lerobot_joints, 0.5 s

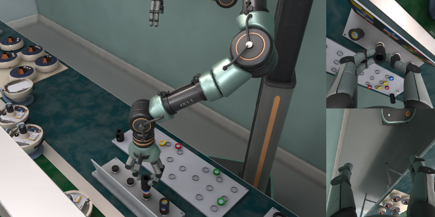R joints 6 0 109 0 -115 -90, 432 -237 266, 0 0 -100, 0 100 0, 126, tips 0 -75 146, 12 74 147, -12 74 147. L joints -22 49 77 55 -59 167, 272 559 97, 0 0 -100, 100 -1 0, 21, tips 0 19 145, 12 -19 146, -12 -19 146. Torso joints 931. Base. Camera 61 1229 893, 18 -77 -61, -97 -23 1
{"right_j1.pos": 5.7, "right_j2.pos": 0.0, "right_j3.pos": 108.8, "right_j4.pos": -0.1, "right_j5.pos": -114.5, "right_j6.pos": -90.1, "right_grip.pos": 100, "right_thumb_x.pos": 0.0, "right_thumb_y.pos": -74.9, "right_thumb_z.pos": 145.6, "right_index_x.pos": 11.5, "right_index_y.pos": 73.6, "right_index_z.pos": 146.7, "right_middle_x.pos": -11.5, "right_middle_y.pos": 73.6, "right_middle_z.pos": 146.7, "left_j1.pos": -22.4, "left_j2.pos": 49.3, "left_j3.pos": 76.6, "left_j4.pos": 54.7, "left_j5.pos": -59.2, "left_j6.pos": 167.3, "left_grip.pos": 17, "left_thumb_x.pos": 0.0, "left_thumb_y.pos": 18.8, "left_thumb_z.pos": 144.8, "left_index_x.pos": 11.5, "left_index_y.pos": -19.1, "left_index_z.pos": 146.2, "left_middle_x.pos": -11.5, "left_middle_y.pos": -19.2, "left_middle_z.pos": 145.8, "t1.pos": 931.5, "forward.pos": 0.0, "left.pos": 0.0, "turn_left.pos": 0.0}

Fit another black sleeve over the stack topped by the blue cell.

{"right_j1.pos": 5.7, "right_j2.pos": 0.0, "right_j3.pos": 108.8, "right_j4.pos": -0.1, "right_j5.pos": -114.5, "right_j6.pos": -90.1, "right_grip.pos": 100, "right_thumb_x.pos": 0.0, "right_thumb_y.pos": -74.9, "right_thumb_z.pos": 145.6, "right_index_x.pos": 11.5, "right_index_y.pos": 73.6, "right_index_z.pos": 146.8, "right_middle_x.pos": -11.5, "right_middle_y.pos": 73.6, "right_middle_z.pos": 146.8, "left_j1.pos": -21.8, "left_j2.pos": 48.5, "left_j3.pos": 75.9, "left_j4.pos": 53.9, "left_j5.pos": -59.2, "left_j6.pos": 166.9, "left_grip.pos": 5, "left_thumb_x.pos": 0.0, "left_thumb_y.pos": 7.6, "left_thumb_z.pos": 140.2, "left_index_x.pos": 11.5, "left_index_y.pos": -9.5, "left_index_z.pos": 143.0, "left_middle_x.pos": -11.5, "left_middle_y.pos": -10.9, "left_middle_z.pos": 143.1, "t1.pos": 931.5, "forward.pos": -0.1, "left.pos": 0.1, "turn_left.pos": 0.0}
